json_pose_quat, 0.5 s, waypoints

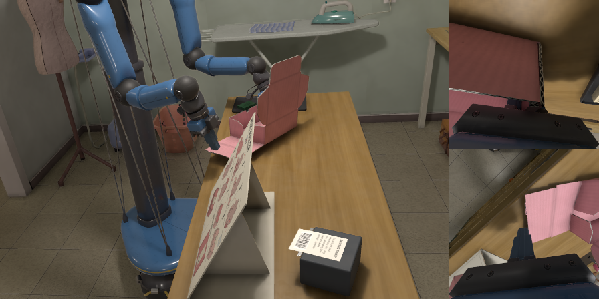R 536 -184 87, 16 25 -96, -10 97 24, 0. L 536 213 24, 53 -8 -84, -3 99 -11, 13. Base. Camera 1402 -1095 749, -59 65 -48, 77 63 -10
{"right": {"position": [0.536, -0.184, 0.087], "rotation": [0.084, -0.039, 0.988, 0.124], "gripper": 0.000}, "left": {"position": [0.536, 0.213, 0.024], "rotation": [0.276, -0.029, 0.959, -0.051], "gripper": 0.013}, "base": [0.000, 0.000, 0.000]}

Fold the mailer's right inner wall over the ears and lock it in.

{"right": {"position": [0.536, -0.166, 0.048], "rotation": [0.077, 0.012, 0.952, 0.295]}, "left": {"position": [0.537, 0.213, 0.023], "rotation": [0.275, -0.035, 0.958, -0.071], "gripper": 0.010}}
